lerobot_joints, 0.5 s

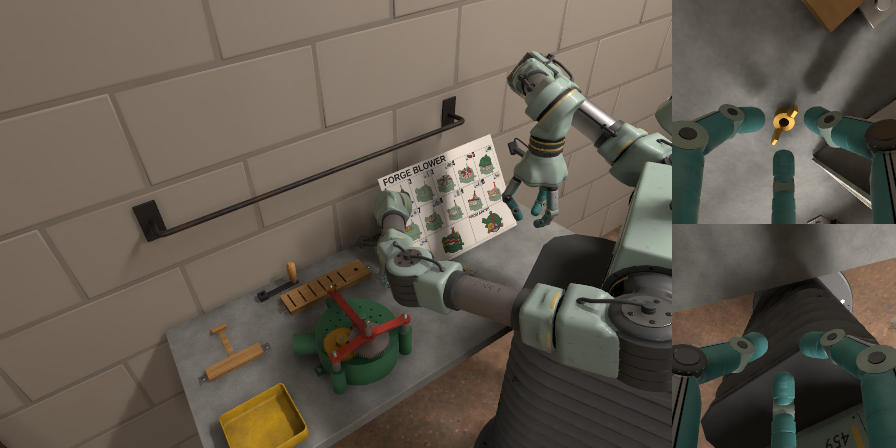R joints 112 24 -70 135 -95 117 55, 264 -81 320, 0 0 -100, -93 -37 0, 29, tips 0 -23 146, 20 11 146, -20 11 146. L joints 78 -1 -88 58 -134 103 -12, 569 -40 32, 0 0 -100, 78 -62 0, 35, tips 0 26 146, 21 -12 146, -22 -13 147. Torso joints 273. Base. Camera 128 725 876, 51 -62 -59, -81 -57 -10
{"right_j1.pos": 111.9, "right_j2.pos": 23.9, "right_j3.pos": -69.8, "right_j4.pos": 134.9, "right_j5.pos": -94.8, "right_j6.pos": 116.8, "right_j7.pos": 55.2, "right_grip.pos": 21, "right_thumb_x.pos": 0.0, "right_thumb_y.pos": -22.6, "right_thumb_z.pos": 146.2, "right_index_x.pos": 19.6, "right_index_y.pos": 10.9, "right_index_z.pos": 146.2, "right_middle_x.pos": -20.0, "right_middle_y.pos": 11.1, "right_middle_z.pos": 146.1, "left_j1.pos": 77.5, "left_j2.pos": -0.8, "left_j3.pos": -87.9, "left_j4.pos": 57.7, "left_j5.pos": -134.0, "left_j6.pos": 102.8, "left_j7.pos": -11.9, "left_grip.pos": 24, "left_thumb_x.pos": 0.0, "left_thumb_y.pos": 25.6, "left_thumb_z.pos": 146.5, "left_index_x.pos": 21.4, "left_index_y.pos": -12.5, "left_index_z.pos": 146.5, "left_middle_x.pos": -22.0, "left_middle_y.pos": -13.0, "left_middle_z.pos": 146.8, "t1.pos": 273.0, "forward.pos": 0.0, "left.pos": 0.0, "turn_left.pos": 0.0}

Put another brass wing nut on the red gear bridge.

{"right_j1.pos": 111.8, "right_j2.pos": 24.0, "right_j3.pos": -69.9, "right_j4.pos": 134.9, "right_j5.pos": -94.8, "right_j6.pos": 116.8, "right_j7.pos": 55.2, "right_grip.pos": 20, "right_thumb_x.pos": 0.0, "right_thumb_y.pos": -22.7, "right_thumb_z.pos": 146.2, "right_index_x.pos": 19.9, "right_index_y.pos": 10.6, "right_index_z.pos": 146.2, "right_middle_x.pos": -20.1, "right_middle_y.pos": 11.2, "right_middle_z.pos": 146.1, "left_j1.pos": 75.3, "left_j2.pos": -1.3, "left_j3.pos": -87.2, "left_j4.pos": 56.1, "left_j5.pos": -135.7, "left_j6.pos": 101.5, "left_j7.pos": -12.3, "left_grip.pos": 25, "left_thumb_x.pos": 0.0, "left_thumb_y.pos": 25.0, "left_thumb_z.pos": 146.4, "left_index_x.pos": 21.3, "left_index_y.pos": -12.5, "left_index_z.pos": 146.5, "left_middle_x.pos": -22.5, "left_middle_y.pos": -13.5, "left_middle_z.pos": 146.9, "t1.pos": 273.4, "forward.pos": 0.0, "left.pos": 0.0, "turn_left.pos": 0.0}
